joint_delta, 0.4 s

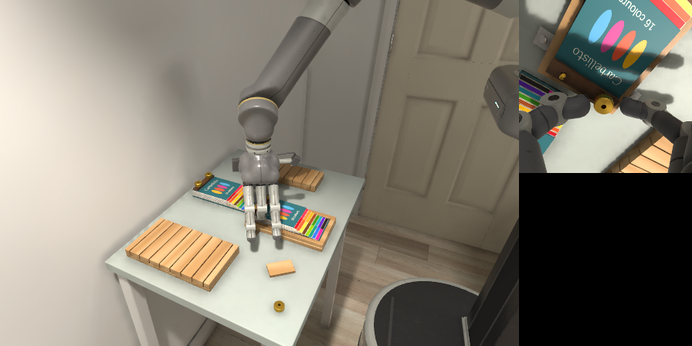R joints -14 65 9 82 -25 40 -97, 636 217 50, 0 0 -100, -46 89 0, 32, tips 0 -29 157, 30 117 164, 0 26 160, -30 120 161. Torso joints 893. Base. Camera 369 869 599, 32 -79 -53, -93 -37 -1

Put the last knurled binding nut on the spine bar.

R502476503512498515495499t500501501i500507494m500500500r500504496 B500500500
